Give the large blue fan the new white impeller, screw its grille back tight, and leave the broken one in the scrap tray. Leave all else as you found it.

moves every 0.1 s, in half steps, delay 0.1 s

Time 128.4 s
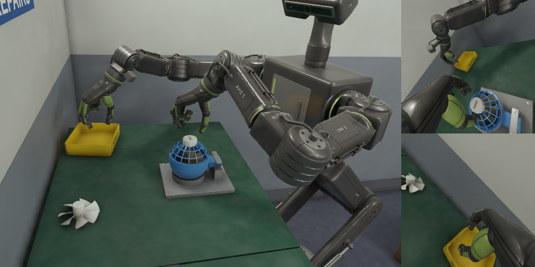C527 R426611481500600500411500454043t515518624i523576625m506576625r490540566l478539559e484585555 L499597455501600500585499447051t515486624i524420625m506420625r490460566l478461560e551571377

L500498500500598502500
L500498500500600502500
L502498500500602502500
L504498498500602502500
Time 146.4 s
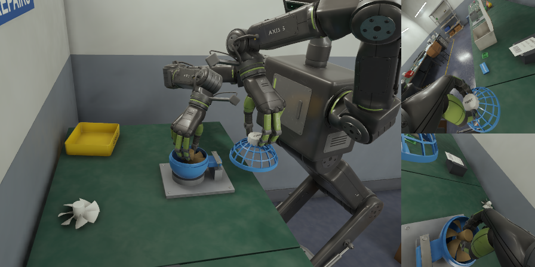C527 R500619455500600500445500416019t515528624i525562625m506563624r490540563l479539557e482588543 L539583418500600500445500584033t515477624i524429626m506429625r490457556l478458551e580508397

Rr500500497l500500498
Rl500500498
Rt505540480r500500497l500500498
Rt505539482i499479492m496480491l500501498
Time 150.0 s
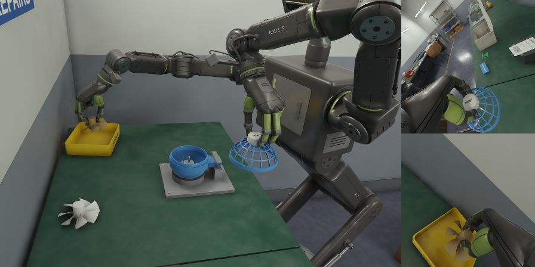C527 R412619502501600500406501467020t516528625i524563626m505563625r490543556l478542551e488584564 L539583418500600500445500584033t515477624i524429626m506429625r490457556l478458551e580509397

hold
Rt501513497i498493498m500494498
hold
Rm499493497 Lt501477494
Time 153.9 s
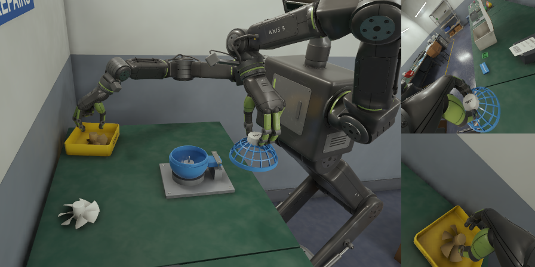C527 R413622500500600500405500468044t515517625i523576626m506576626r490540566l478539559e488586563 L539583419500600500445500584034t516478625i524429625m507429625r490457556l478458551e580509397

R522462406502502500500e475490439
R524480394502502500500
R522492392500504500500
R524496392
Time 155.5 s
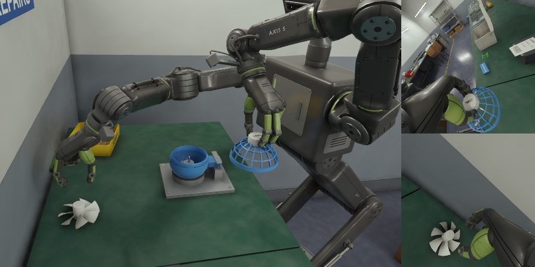C527 R431620412501600501403501475044t515517625i523576626m506576626r490540566l478539559e491577487 L539583418500600500445500584034t516478625i524429625m507429625r490457556l478458551e580509397

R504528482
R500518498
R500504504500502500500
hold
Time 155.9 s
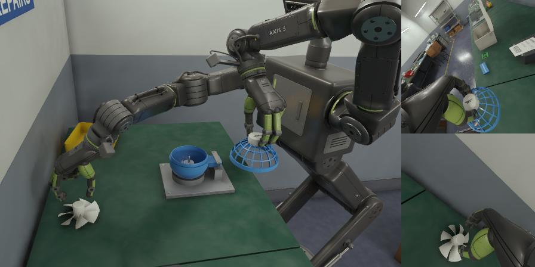C527 R432625407500600500403500476044t515517625i523576626m506576626r490540566l478539559e498577478 L539583418500600500445500584034t516478625i524429625m507429625r490457556l478458551e580509397

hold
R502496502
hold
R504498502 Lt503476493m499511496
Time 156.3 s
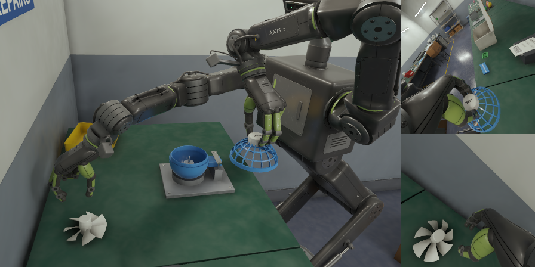C527 R432625407500600501403501476044t515517625i523576626m506576626r490540566l478539559e499577477 L539583418500600500445500584034t516478625i524429625m507429625r490457556l478458551e580509397

R512500490498498502500
R520502476496496504500
R535508457494492506500
R545516443494492506500 Lt502474493i498513497m500511496
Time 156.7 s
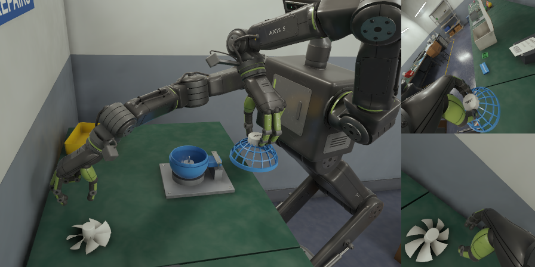C527 R434626403499600498403498474044t515517625i523576626m506576626r490540566l478539559e499578477 L539583418500600500445500584033t516478624i524429625m506429625r490457556l478458551e580509397

R537526457496494506500
R520534478t500504500i500496500m500496500
R504534496498498500500t500509498i500496499m500497499 Lt502475493i499513497
R502524502t500504500m500497500
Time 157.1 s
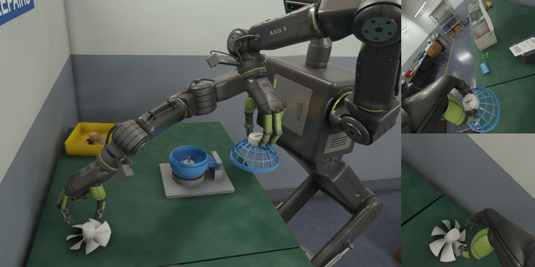C527 R441633395496600496405495471041t515519625i523574626m506575626r490540566l478539559e505581471 L539583418500600501445500584033t516477625i523429626m506429625r490457556l478458551e580509397

R500510506t500501500i500499500
R502502504 Lt501476493i498512497
Rt500499500
Rt500505500i500495500m500495500 Lt501477494m500510497
Ri500494500
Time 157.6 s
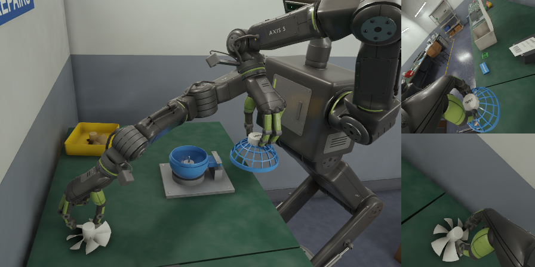C527 R440635395496600495405495470036t515522625i523572626m506573625r490540566l478539559e506583471 L539583418500600501445500584033t516477625i524429626m506429625r490457556l478458551e580509397

Rt500505500i500494500m500495500
Rt500505500i500494500m500495500
Rt500504500m500495500
Rt501510497i500495498m500495498r500500499
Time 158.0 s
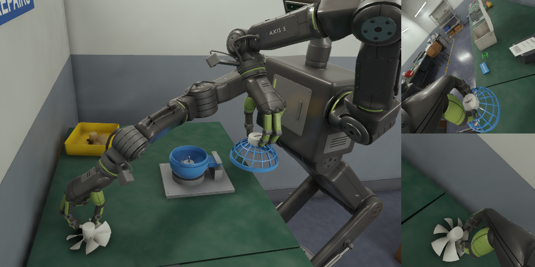C527 R440635395496600495405495470024t515527625i523565626m506567626r490540566l478539559e506583471 L539583418500600501445500584034t516477625i524429626m506429625r490457556l478458551e580509397

Rt500502500i500499500m500498500r500500501
hold
R502492504r500500501
R502478504
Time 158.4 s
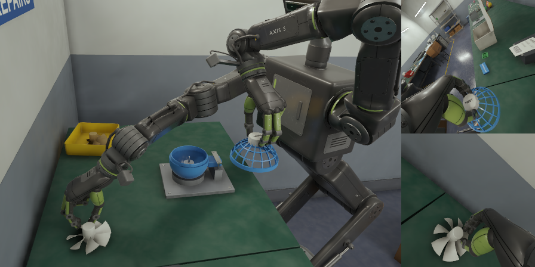C527 R440635395496600495405495470016t515532624i523562625m506563625r490540566l478539559e506583471 L539583418500600501445500584034t516477625i524429626m506429625r490457556l478458551e580509397

R504460506500498500500
R508438508500494500500
R516428518498490502500e445472557
R531438533500490500500e438470577
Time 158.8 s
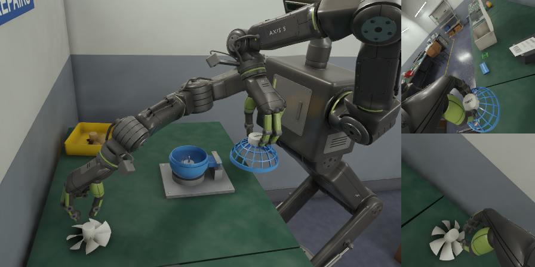C527 R441628395496600495405495468017t515531625i523563626m506563626r490540566l478539559e501580475 L539583418500600501445500584034t516477625i524429626m506429625r490457556l478458551e580509397

R541452547500492498500e442476577
R553460555500490498500e448484581
R567460567500488498500
R574464576502488498500
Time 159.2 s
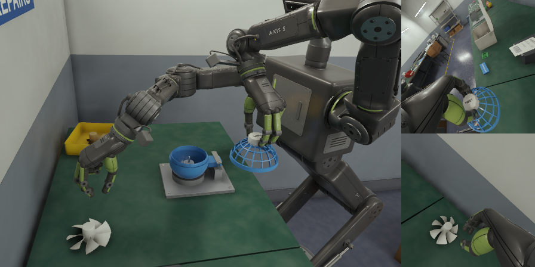C527 R449616404496600494408494462017t515531625i523563626m506563626r490540566l478539559e488575492 L539583418500600501445500584034t516477625i524429626m506429625r490457556l478458551e580509397

R576462576502488498500
R576466576500488498500
R576472578500488498500e482492576
R578482578502488498500e489490566
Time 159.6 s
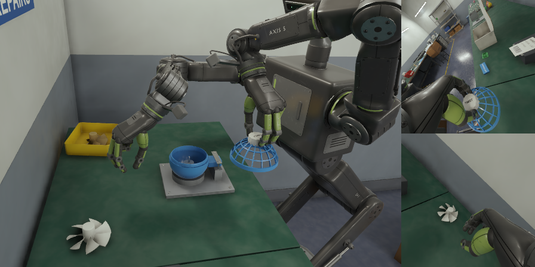C527 R465608421496600494412494454017t515531625i523563626m506563626r490540566l478539559e481573511 L539583418500600501445500584034t516477625i524429626m506429625r490457556l478458551e580509397

R578492576502488498500e493494562
R580498578502488498500 Le500500500
R580496580500488498500
R578502578500488498500
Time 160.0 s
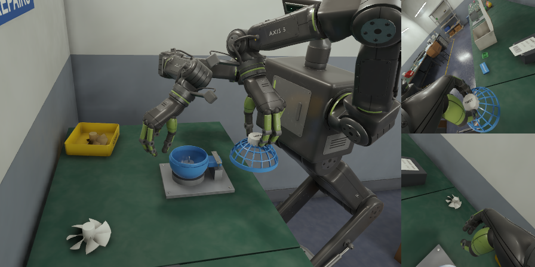C527 R482606438496600494416494446017t515531625i523563626m506563626r490540566l478539559e479572525 L539583418500600501445500584034t516477625i524429626m506429625r490457556l478458551e580509397

R576510574502488498500
R561512557502490498500
R539520537502490498500
R520518516
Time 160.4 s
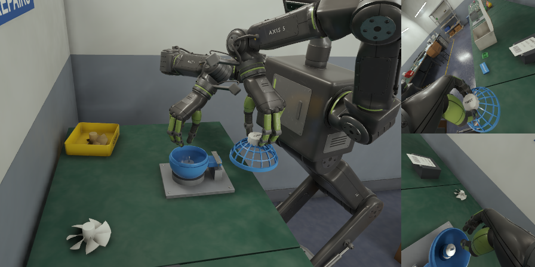C527 R497607453497600494421493439017t515531625i523563626m506563626r490540566l478539559e479573536 L539583418500600500445500584034t516477625i524429626m506429625r490457556l478458551e580509397

R508508504
hold
hold
R502498500500498500500
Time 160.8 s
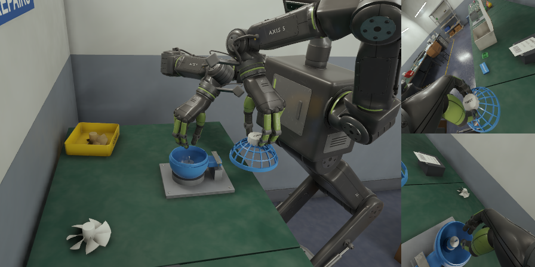C527 R499610456498600494422494437017t515531625i523563626m506563626r490540566l478539559e480574538 L539583418500600500445500584034t516477625i524429626m506429625r490457556l478458551e580509397

R498492494t500488500i500512500m500512500
R490486486t500486500i500514500m500513500
R471488463500496500500
R453496443500490502500
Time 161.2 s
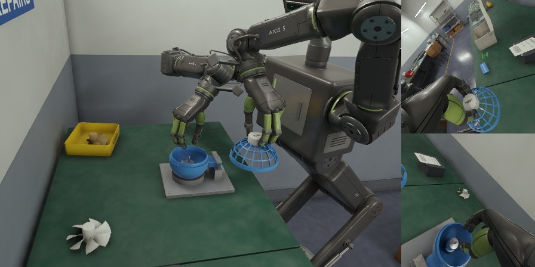C527 R498609454498600494423495436034t515523625i523571626m506572626r490540566l478539559e480574538 L539583418500600500445500584034t516477625i524429626m506429625r490457556l478458551e580509397

R443502431498488502500 Lt501478494i499511497
R438506425498486504500
R438508423500486504500e499504458
R438508423498488504500e501502452 Lt501477493
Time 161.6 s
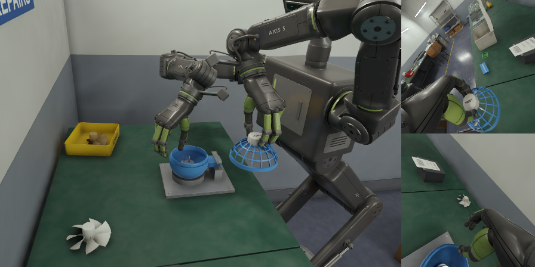C527 R486609440497600494429494430044t515517625i523577626m506576626r490540566l478539559e479576531 L539583418500600500445500584034t515478625i524429625m506429625r490457556l478458551e580509397

R438506423498488504500e503506448
R438508423498488504500e505506446 Lt502476493i498512497m499511496e502502500
R436506423498488504500 Lt502474493i498513497m499512496
R436508425498486504500 Lt503473492m499513495
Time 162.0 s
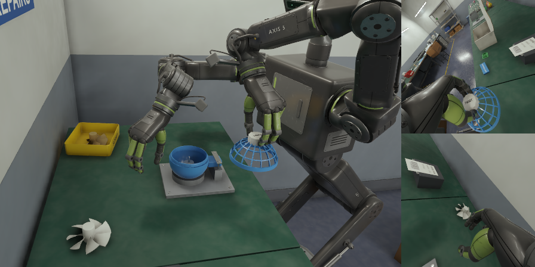C527 R472611422496600493436492424044t515517625i523577626m506576626r490540566l478539559e480576520 L539583418500600500445500584033t515477624i524429625m506429625r490457556l478458551e580508398

R436504423498486504500
R438508423498488504500
R442512427498488504500
R443518431498488504500
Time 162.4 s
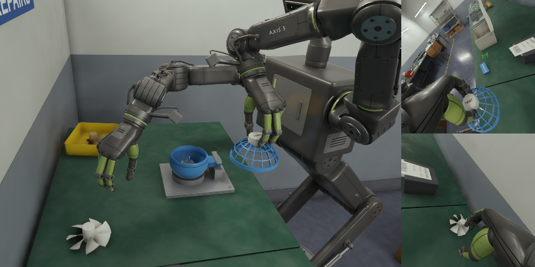C527 R458613405495600493444491418044t515517625i523577626m506576626r490540566l478539559e483577504 L539583418500600500445500584033t515477624i524429625m505429625r490457556l478458551e580508398

R453528443498490504500
R463538455500490504500e544504427
R471540463500490504500e548496425
R480534478498492504500
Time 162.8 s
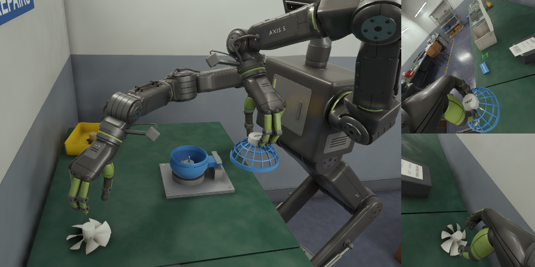C527 R447620392495600492451491413044t515517625i523577626m506576626r490540566l478539559e491578487 L539583418500600500445500584033t515477624i524429625m505429625r490457556l478458551e580508398

R492528490498492504500
R498516500
hold
hold
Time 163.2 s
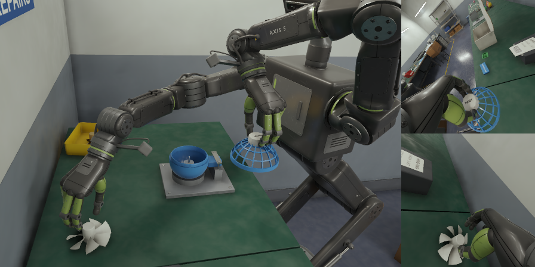C527 R445626389493599491456489411044t515517625i523577626m506576626r490540566l478539559e497580479 L539583418500600500445500584033t515477624i524429625m505429625r490457556l478458551e580508398

R502498502
hold
hold
hold
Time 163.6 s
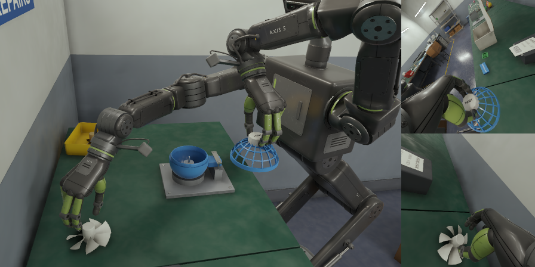C527 R444626389493599491456489411044t515517625i523577626m506576626r490540566l478539559e497580479 L539583418500600500445500584033t515477624i524429625m505429625r490457556l478458551e580508398

hold
R502496506
hold
hold
R502498504
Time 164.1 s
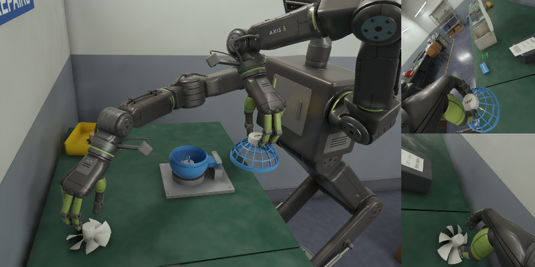C527 R444626389493599491456489411044t515517625i523577626m506576626r490540566l478539559e496580480 L539583418500600501445500584033t515477624i524429625m505429625r490457556l478458551e580508398

hold
hold
R506510502
R508524502500498500500
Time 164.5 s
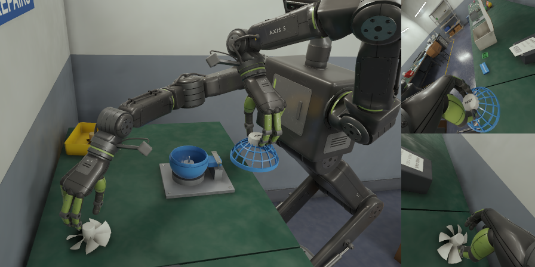C527 R444626389493599491456489411044t515517625i523577626m506576626r490540566l478539559e496580480 L539583418500600501445500584033t515477624i524429625m505429625r490457556l478458551e580508398

R506532502500496500500
R504532500t500503500i500499500m500499500
R502524502500498500500t500508499i500496499m500497499r500500499
R502516502500498500500t500503500i500499500m500499500
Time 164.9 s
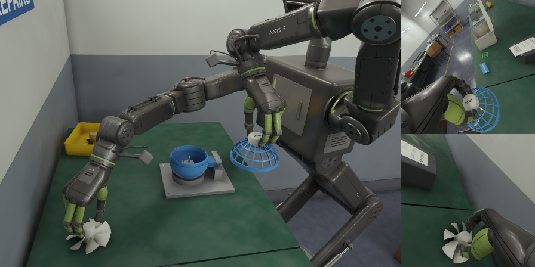C527 R445633389493599491457489410044t515517625i523576626m506576626r490540566l478539559e497583480 L539583418500600500445500584033t515477624i524429625m505429625r490457556l478458551e580508398

Ri500498500m500499500
Rt500498500
Rt500498500i500499500
R502498504t500510500i500489500m500488500
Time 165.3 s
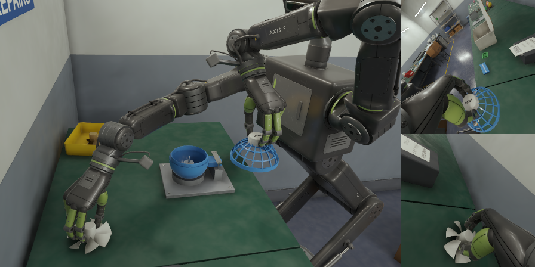C527 R445635389493599491458489410038t515521624i523574626m506574625r490540566l478539559e498584478 L539583418500600500445500584033t515477624i524429625m505429625r490457556l478458551e580508398

Rt501517497i499492499m500492498r500500499
Rt500504500i500496500m500496500r500500501
Rt501500500i500498500m500499500
Rt501515496i499489497m500489497r500500499l501500499
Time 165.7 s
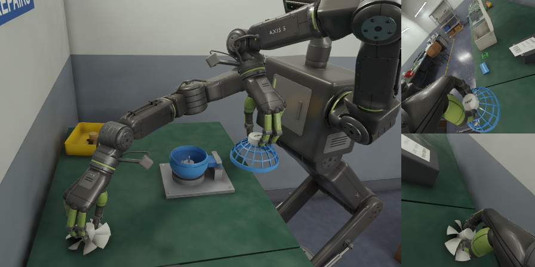C527 R445635389493599491458489410023t515529624i523567625m506568625r490540565l478539559e498584479 L539583418500600500445500584033t515477624i524429625m505429625r490457556l478458551e580508398

Rt504533486i498481494m499482493r500500497l501500497
Rt505542479i497478491m499479490
Rt505539481i498481493m499482492r500500497
Rt504536483m500481492r500500497l500500498 Lt501473492m501512496
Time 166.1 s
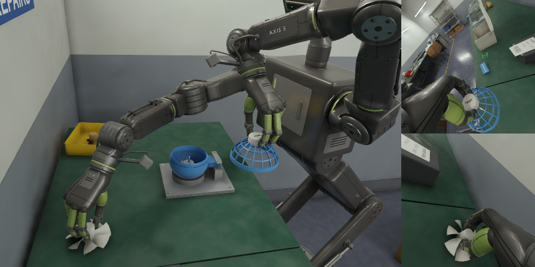C527 R445635389493599491458489410019t516531624i523564625m505565625r490540564l479539557e498584479 L539583418500600500445500584033t515477624i524429625m505429625r490457556l478458551e580508398

Rt503533485i498482494m501483493l500500498
R502492504t503529488i497484495m501485494r500500497l500501498
R504482504t502523491i497488496m500487495r500500497l501501498
R504470504t501516495i497492497m500491496l500501498
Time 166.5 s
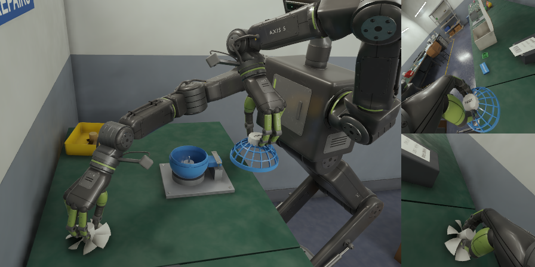C527 R445635389493599491458489410018t515531624i525563625m506565625r490540561l479540555e498584479 L539583418500600501445500584033t514477624i524429625m506429625r490457556l478458551e580508398

R504456506t500510497i498494498m500494497r500501497l500501498 Lt503474493
R504452506t500509498i498495499m501494498l500500498
R504458506l500501498
R504472504t501515495i499493498m500492497r499501499
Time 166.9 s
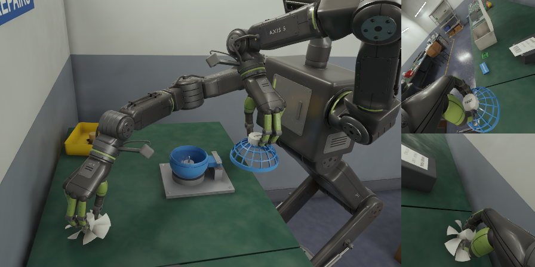C527 R445627390493599491458489410020t515529624i524564625m506565625r490541557l479541552e495581482 L539583418500600500445500584033t514477624i524429625m506429625r490457556l478458551e580508398

Rt502517495i499492498 Lt503475493i498512497m500511496
R502496502r499502499
Rt502517495m500491497
Rt502518494i498492497
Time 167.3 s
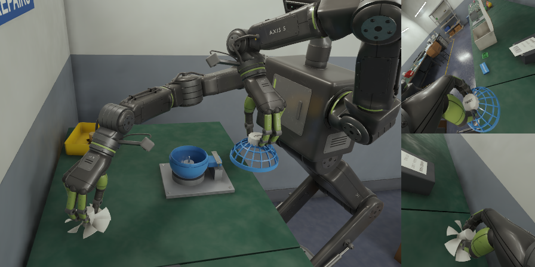C527 R446624390493599491458489410020t515529624i524564625m506565625r490542556l478542551e495580482 L539583418500600500445500584033t515477625i524429625m507429625r490457556l478458551e580508398

R508492508500502500500
R516486518500506500500i498491497r500501500
R527478535500508500500t502519494m500490496
R541472551500510498500t502522493i498489497m500489496e456484581
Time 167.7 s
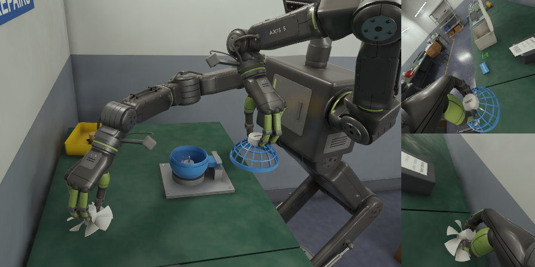C527 R447623391493599492457489411020t515530624i524564625m506565625r490543556l478542551e492580486 L539583418500600501445500584033t515477625i524429625m507429625r490457556l478458551e580508398

R551466563500512498500t503524491i498488496m500488495e458474583
R559462569500514498500
R564460575502514498500t503523492i498489496
R566456577502514498500t502522492
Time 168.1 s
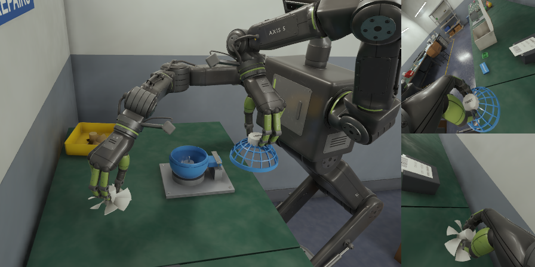C527 R457616404493599492449489415019t515530624i524564625m507565625r490543556l478542551e483575504 L539583418500600500445500584033t515477625i524429625m507429625r490457556l478458551e580509398

R566458577502514496500
R566464579502514496500t502521493i498490497m499489496e491476562
R568470579502514498500e495474556
R570482581502514498500e497482556
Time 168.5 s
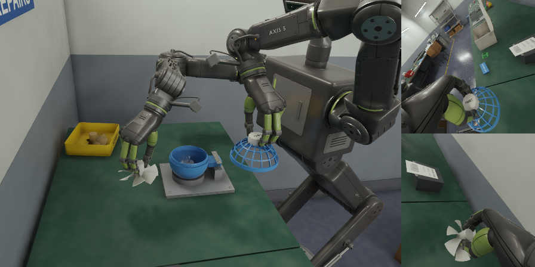C527 R471608421493600493440491421019t515530624i524563625m506565625r490543556l478542551e480570520 L539583418500600501445500584033t515477625i524429625m507429625r490457556l478458551e580508398

R572492584502514498500e499492550
R570496581502514498500e501492544
R570498581504514498500e501492540
R568502579504514498500e501492536
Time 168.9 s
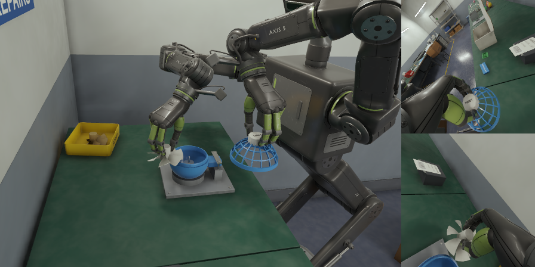C527 R486606439493600494432491428019t515530624i524564625m506565625r490543556l478542551e479568531 L539583418500600500445500584033t515477625i524429625m507429625r490457556l478458551e580508398

R563508571502514498500e504494524
R545518551502512498500
R525520527504508498500 Lt504475493m499511496
R510512508502504498500
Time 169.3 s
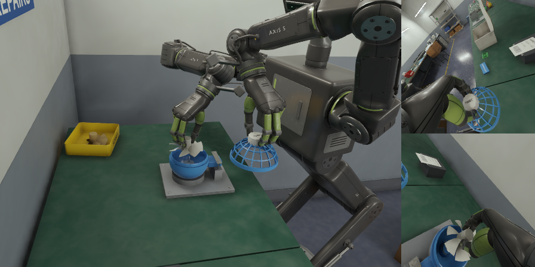C527 R499608454493600496425492435019t515530624i524564625m506565625r490543556l478542551e480567537 L539583418500600500445500584033t515477625i524429625m507429625r490457556l478458551e580509398

hold
R502498500
R504496500502500500500 Lt502474492
hold
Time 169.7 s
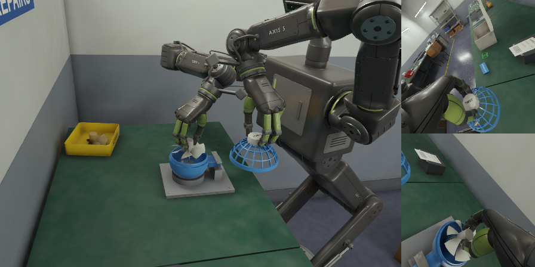C527 R500610456494600497423493436019t515530624i524564625m506565625r490543556l478542551e480568537 L539583418500600500445500584033t516478625i524429625m506429625r490457556l478458551e580509398

R502498500t502520493m500490496
Lt502473492i499514497m500512497
hold
R502500498
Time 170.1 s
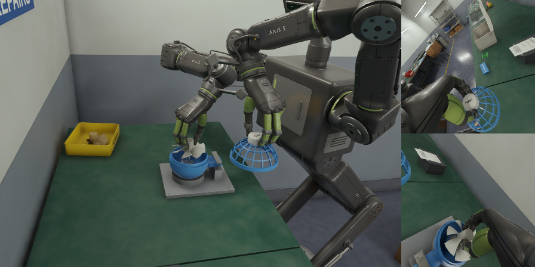C527 R500610456494600497423493436019t515530624i524564625m506565625r490543556l478542551e480568537 L539583418500600500445500584033t516477624i524429625m506429625r490457556l478458551e580509398

hold
Lt501475493i498513497m500511496
Lt501477494i498512497
Lt501478494m500510496
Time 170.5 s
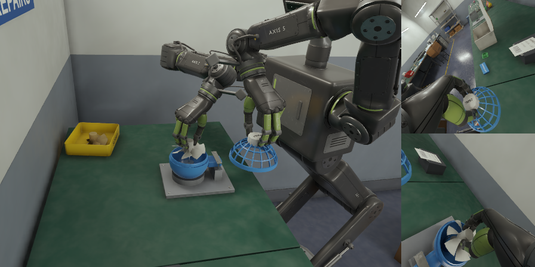C527 R500610455494600497423494436019t515530624i524564625m506565625r490543556l478542551e480568537 L539583418500600500445500584033t516477625i524429626m506429625r490457556l478458551e580509398

Lt501479494i498511497
R502504500 Lm500509497
R502512500502500502500 Lt501477494m500510497
R504518500 Lt502475493i499512497m500511496
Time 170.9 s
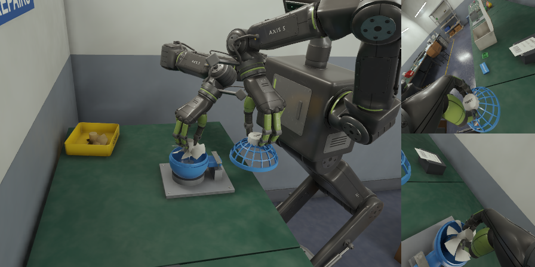C527 R500611455494600497423493436019t515530624i524564625m506565625r490543556l478542551e480568537 L539583418500600500445500584034t516478624i524429625m506429625r490457556l478458551e580509398

R504516500 Lt502472492i498514497m500512496
R502514500
R502514500
R502512500 Lt502473492
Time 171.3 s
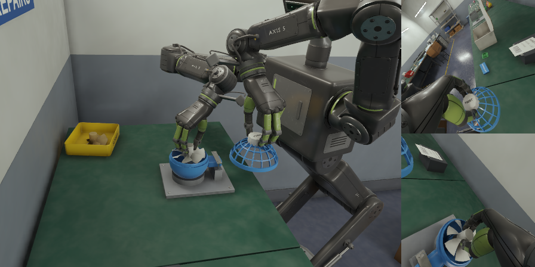C527 R500615455493600498423494436019t515530624i524564625m506565625r490543556l478542551e479570536 L539583418500600500445500584033t516477625i524429625m506429625r490457556l478458551e580509398

R500516500 Lt502474493i499513497
R500522500502500500500
R498528502t502523492i498489497m500489496 Lt502476493m500511496
R498536502t503526490i498488496m500487495 Li498512497
